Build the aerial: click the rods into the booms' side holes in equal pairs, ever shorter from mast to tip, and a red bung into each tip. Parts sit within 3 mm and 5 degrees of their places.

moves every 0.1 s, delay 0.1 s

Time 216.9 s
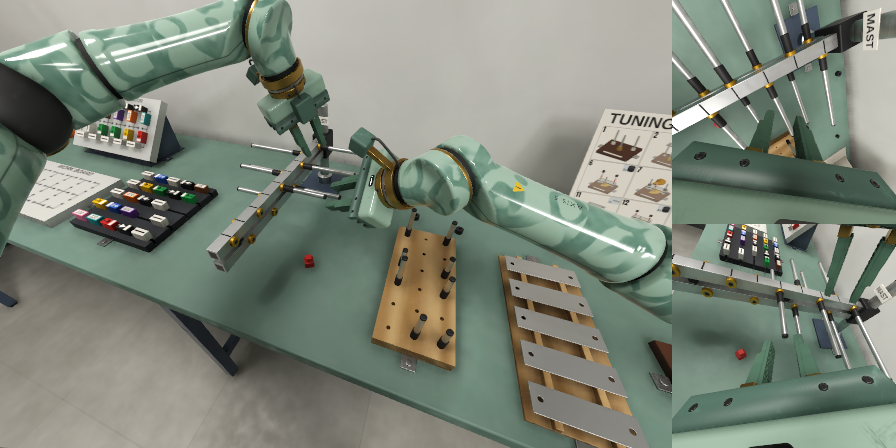C543 R500566342436554554526448582028e595551274 L490556371528593525578463551028e417520316 E517543

R547493471499497480500 L520495498504503504500
R548494470498497480500 L537495495507506507500
R551494469497497481500 L548501491509508510500
R551494470496497482500 L551508489511508512500
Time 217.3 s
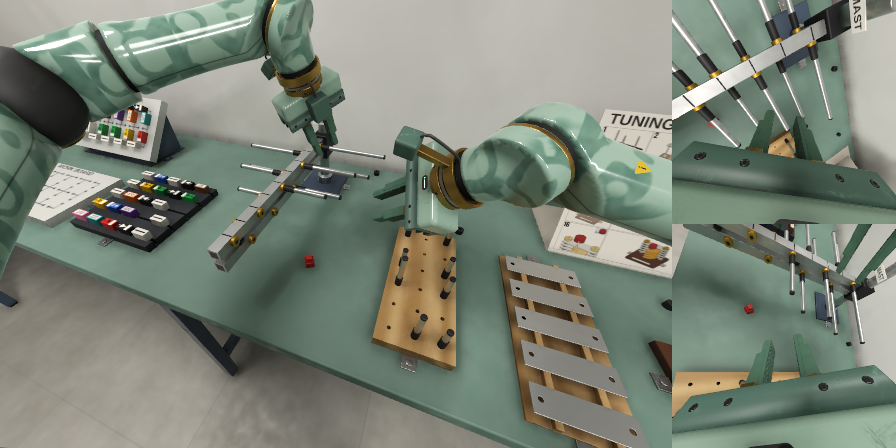C543 R520563330451570552508444583028e609538265 L498555370524593529582465545028e424518317 E517543

R551494470496497482500 L549515487511506514500
R551494470496498482500 L547519485511504514500
R551492470495498483500 L545524484510502515500
R550491470495498484500 L542528483509501515500
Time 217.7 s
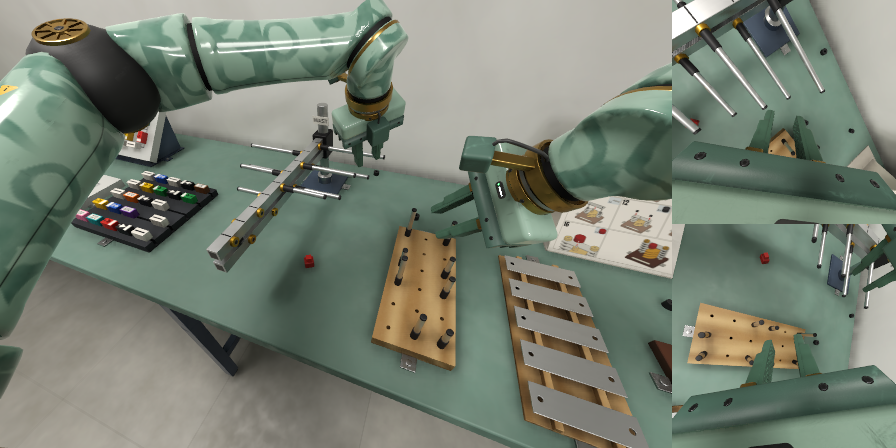C543 R541561317469583547491448585028e618527253 L519561365509591541591476533028e446514318 E517543

R550489469494498486500 L538531482508499516500
R547488470494499488500 L534534481507497516500
R533490479496499492500 L527536482505497512500
R518494489 L519537485503499506500
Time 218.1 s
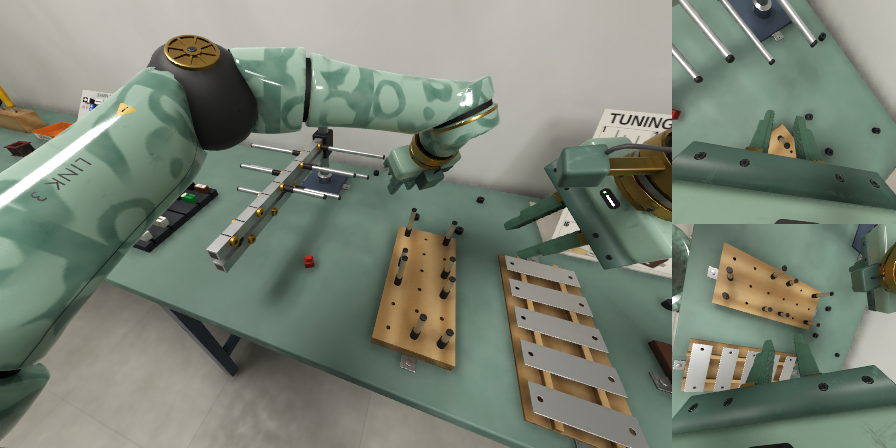C543 R562557305485590540480458588028e625521238 L535574358487585551594495532028e473518312 E517543

R506497496 L509530490501500502500
L504520493
R500499499 L501509496
hold
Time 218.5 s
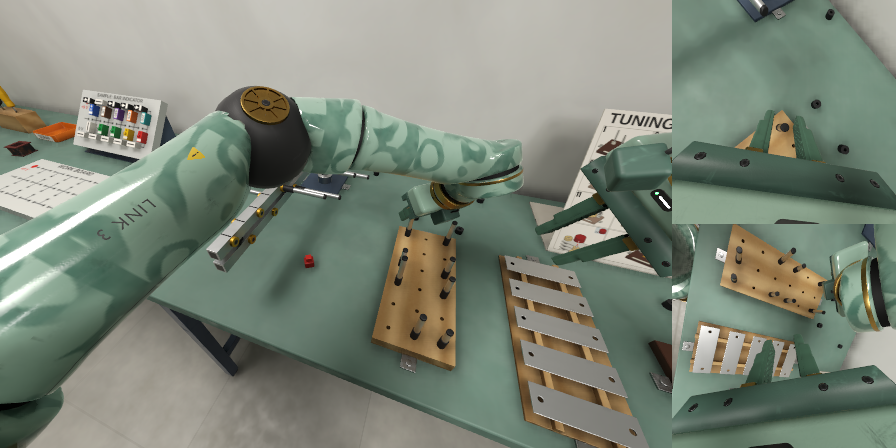C543 R566555302488591539478460589028e627520234 L541587353482583553594499534028e482525309 E517543

hold
hold
L499499500500500500472
hold
hold
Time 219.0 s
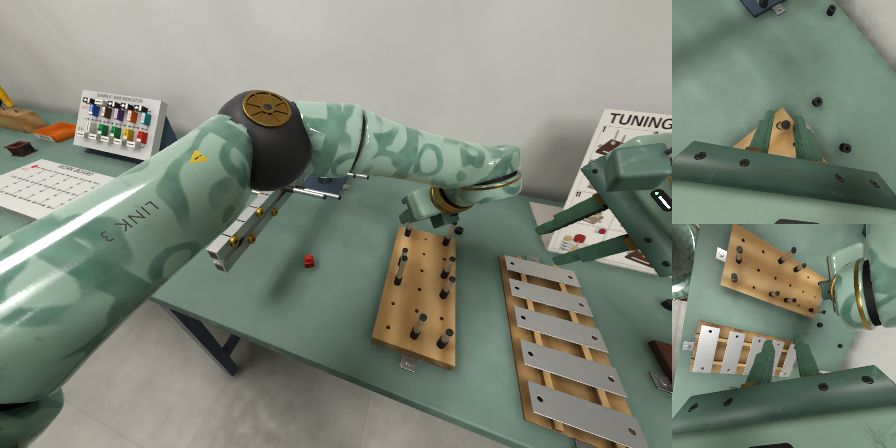C543 R566555302488591538478460589028e627520234 L541588353482583553594499533028e482526309 E517543

hold
L500497499
L500492499
L497480499499500499500
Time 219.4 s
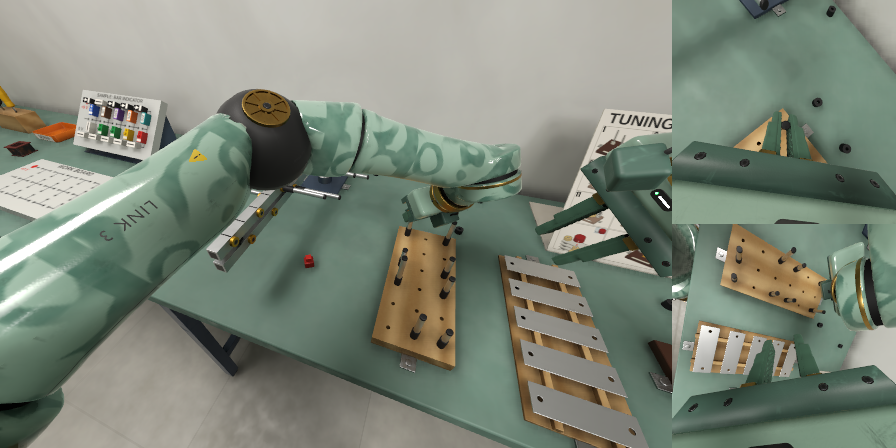C543 R566555302488591538478460589028e627520234 L541588353482583553594499534009e482525309 E517543

L492465498497499497500
R497500500500500499500 L483458497494498493500
R493502503 L473459496491497488500
R483507508498498495500 L463464496489496485500
